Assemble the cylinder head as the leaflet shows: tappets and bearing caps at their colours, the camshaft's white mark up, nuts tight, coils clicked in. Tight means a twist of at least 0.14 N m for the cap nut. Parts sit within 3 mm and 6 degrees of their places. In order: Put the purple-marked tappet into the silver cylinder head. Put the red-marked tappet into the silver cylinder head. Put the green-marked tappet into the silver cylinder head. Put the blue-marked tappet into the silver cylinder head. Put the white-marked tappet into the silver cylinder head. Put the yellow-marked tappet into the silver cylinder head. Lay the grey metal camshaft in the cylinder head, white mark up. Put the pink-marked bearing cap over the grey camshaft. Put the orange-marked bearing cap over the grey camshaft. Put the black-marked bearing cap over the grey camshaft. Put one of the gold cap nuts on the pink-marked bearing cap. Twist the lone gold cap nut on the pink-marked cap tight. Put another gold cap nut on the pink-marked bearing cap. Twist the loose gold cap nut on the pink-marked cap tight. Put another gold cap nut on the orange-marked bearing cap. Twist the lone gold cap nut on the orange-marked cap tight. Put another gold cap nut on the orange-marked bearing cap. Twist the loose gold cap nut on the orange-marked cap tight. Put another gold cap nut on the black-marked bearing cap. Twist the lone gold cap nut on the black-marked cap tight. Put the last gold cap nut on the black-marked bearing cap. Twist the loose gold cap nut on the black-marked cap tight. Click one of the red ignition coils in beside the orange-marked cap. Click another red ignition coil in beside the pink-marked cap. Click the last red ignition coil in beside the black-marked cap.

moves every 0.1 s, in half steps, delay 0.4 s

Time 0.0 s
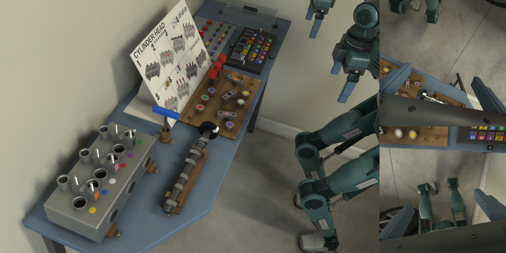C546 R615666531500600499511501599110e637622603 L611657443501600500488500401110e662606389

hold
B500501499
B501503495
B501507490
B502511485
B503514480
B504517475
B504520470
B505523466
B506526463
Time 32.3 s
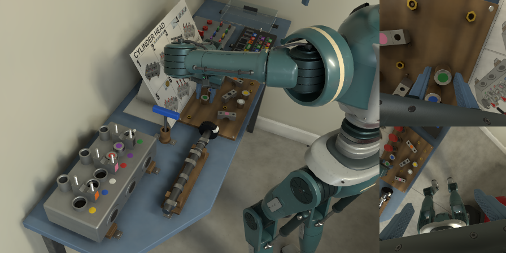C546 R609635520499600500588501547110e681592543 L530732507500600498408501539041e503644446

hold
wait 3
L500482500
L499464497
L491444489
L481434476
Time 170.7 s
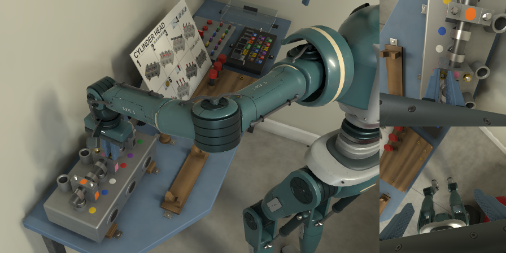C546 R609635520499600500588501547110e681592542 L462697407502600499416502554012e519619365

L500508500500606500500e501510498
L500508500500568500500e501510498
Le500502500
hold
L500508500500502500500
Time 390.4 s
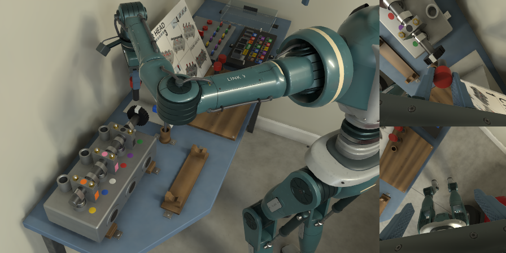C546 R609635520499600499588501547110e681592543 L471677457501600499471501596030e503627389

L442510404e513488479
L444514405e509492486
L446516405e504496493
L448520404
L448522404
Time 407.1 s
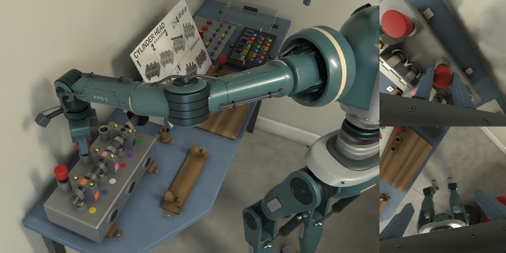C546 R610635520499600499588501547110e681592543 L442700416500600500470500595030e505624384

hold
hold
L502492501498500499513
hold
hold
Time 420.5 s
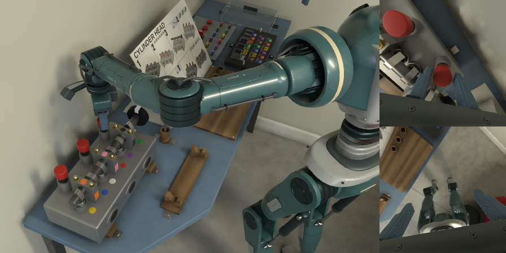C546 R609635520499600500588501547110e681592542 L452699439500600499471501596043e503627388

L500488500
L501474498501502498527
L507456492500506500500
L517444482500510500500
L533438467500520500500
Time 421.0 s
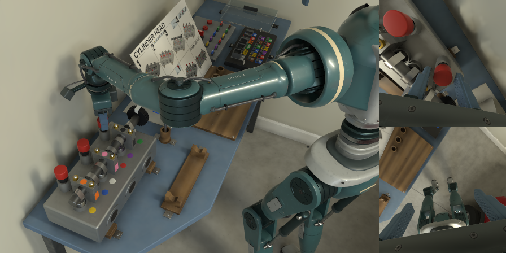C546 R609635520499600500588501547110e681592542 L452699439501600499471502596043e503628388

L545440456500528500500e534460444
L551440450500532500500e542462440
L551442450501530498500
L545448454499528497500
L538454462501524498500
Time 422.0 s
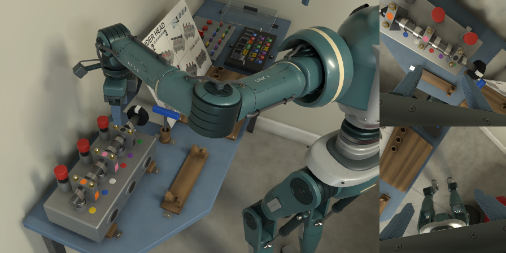C546 R609635520499600499588501547110e681592542 L468671422501600499507501600070e518612368

hold
hold
hold
hold
hold
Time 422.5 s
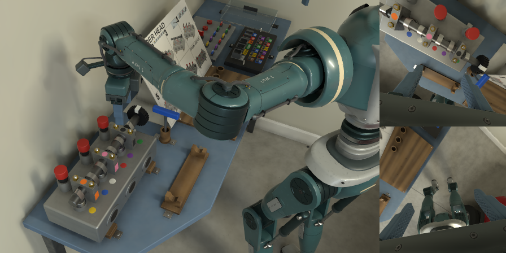C546 R609635520499600500588501547110e681592542 L470670421501600499511501599070e520611366

hold
hold
hold
hold
hold
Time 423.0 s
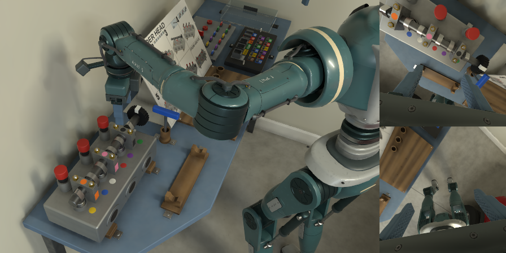C546 R609635520499600500588501547110e681592542 L470670421501600499511501599070e520611366

hold
hold
hold
hold
hold
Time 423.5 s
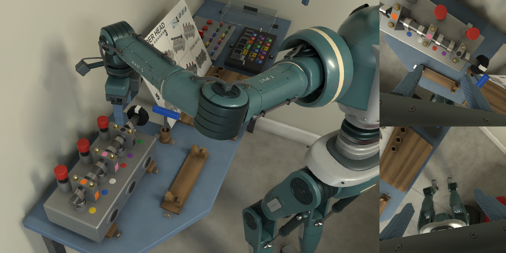C546 R609635520499600500588501547110e681592542 L470670421501600499511501599070e520611366

done
